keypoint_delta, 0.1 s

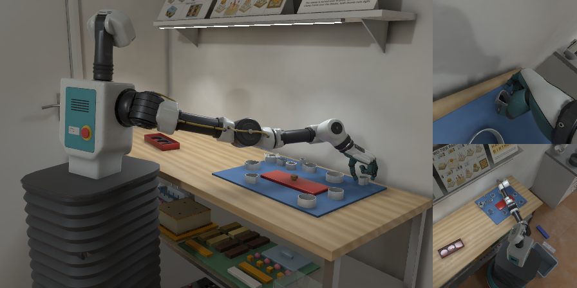R 542 466 1386, 18 97 14, 95 -13 -30, 26, tips 15 18 124, 15 75 125, 6 44 74, -10 40 66, -21 39 59. Base. Camera 500, 0 25 97, 100 -1 0

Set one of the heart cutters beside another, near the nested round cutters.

R500505500506499499493501503t500505500i500495500m500500500l500500500
